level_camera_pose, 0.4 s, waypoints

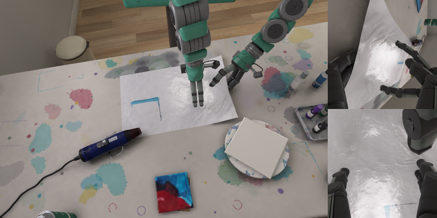R 57 654 452, 7 100 -1, 7 -2 -100, 126, tips 0 -76 145, 12 74 147, -12 74 146. L 147 640 444, -66 64 -39, -55 -77 -33, 90, tips 0 55 145, 12 -52 147, -12 -53 147. Camera 1439, -9 87 48, 100 10 0
R514664363507600499507498400126t500500500i500500500m500500500 L537660361434564461445423467090t500500500i500500500m500500500

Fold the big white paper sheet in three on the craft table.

R502660362533594500508498400126i500499499 L537660361434564461444423468090
